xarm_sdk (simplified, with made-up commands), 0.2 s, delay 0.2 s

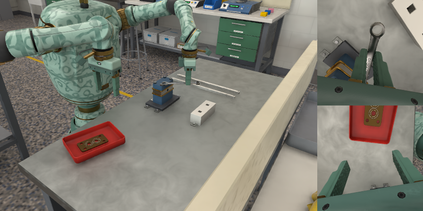R 451 -244 211, 0 0 -100, -100 -4 0, 74. L 565 136 128, 1 0 -100, 58 -81 1, 12. Base. Camera 1073 -791 629, -50 69 -51, 81 59 0
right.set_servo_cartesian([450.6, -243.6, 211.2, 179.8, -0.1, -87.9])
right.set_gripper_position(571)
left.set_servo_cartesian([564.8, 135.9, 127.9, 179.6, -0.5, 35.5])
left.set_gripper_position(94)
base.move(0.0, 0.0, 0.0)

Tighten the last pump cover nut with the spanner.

right.set_servo_cartesian([450.4, -243.5, 211.3, 179.9, -0.1, -87.9])
left.set_servo_cartesian([539.4, 156.4, 127.3, 180.2, -0.4, 50.6])
left.set_gripper_position(3)
